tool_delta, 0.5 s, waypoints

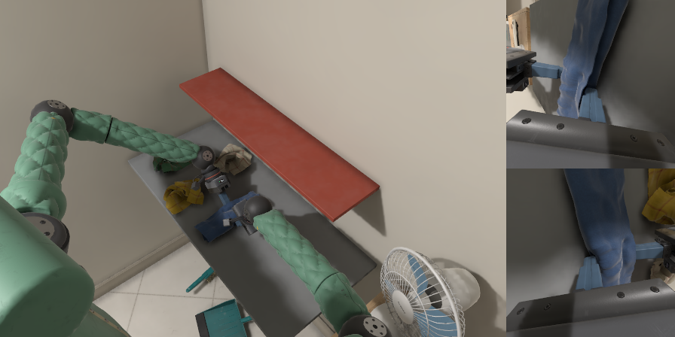R -48 1143 824, -31 87 39, -54 -50 68, 0. L -88 1144 893, 45 70 -56, -44 72 54, 0. Base. Camera 1164, 0 72 69, 100 0 0

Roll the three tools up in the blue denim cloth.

R501490491499500500500 L499497494500500501500 B500500500
